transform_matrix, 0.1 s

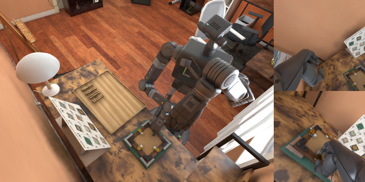R 393 -23 56, 0 1 -100, 99 -16 0, 10, tips 18 29 107, 18 64 108, 7 45 63, -10 42 57, -22 42 52. L 581 36 620, 0 0 -100, -97 25 0, 6, tips 17 -32 106, 18 -62 108, 6 -43 74, -10 -41 66, -22 -39 59. Base. Camera 893 35 1145, -53 -27 -81, -56 82 8
right matrix: 0.157 0.988 0.001 0.393 0.988 -0.157 0.012 -0.023 0.012 -0.001 -1.000 0.056; gripper: 0.010; thumb: 0.018 0.029 0.107; index: 0.018 0.064 0.108; middle: 0.007 0.045 0.063; ring: -0.010 0.042 0.057; little: -0.022 0.042 0.052
left matrix: -0.249 -0.969 0.000 0.581 -0.969 0.249 0.002 0.036 -0.002 0.001 -1.000 0.620; gripper: 0.006; thumb: 0.017 -0.032 0.106; index: 0.018 -0.062 0.108; middle: 0.006 -0.043 0.074; ring: -0.010 -0.041 0.066; little: -0.022 -0.039 0.059
base: 0.000 0.000 0.000

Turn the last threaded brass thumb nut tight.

right matrix: 0.045 0.999 0.005 0.394 0.999 -0.045 0.001 -0.023 0.001 0.005 -1.000 0.056; gripper: 0.012; thumb: 0.018 0.028 0.107; index: 0.018 0.065 0.108; middle: 0.007 0.044 0.065; ring: -0.010 0.042 0.058; little: -0.021 0.041 0.052
left matrix: -0.249 -0.969 0.001 0.581 -0.969 0.249 0.004 0.036 -0.004 0.000 -1.000 0.620; thumb: 0.017 -0.032 0.107; index: 0.017 -0.062 0.108; little: -0.021 -0.039 0.059
